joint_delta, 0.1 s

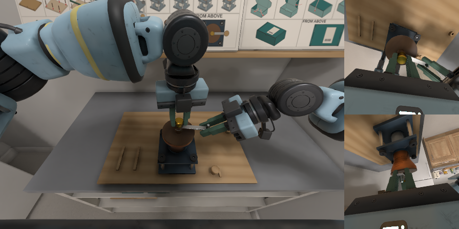R joints 114 61 -88 128 112 -45 -26, 402 -97 1056, 7 77 -64, -100 9 0, 17. L joints 129 11 -87 99 106 -94 -85, 409 -20 1086, 0 -1 -100, 11 -99 1, 25. Torso joints 437. Base. Head 0 46. Camera 176 0 1350, 70 0 -72, 0 -100 0

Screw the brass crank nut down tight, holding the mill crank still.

R502500501502499500502522 L504498495497507500579515 B500500500 E500499
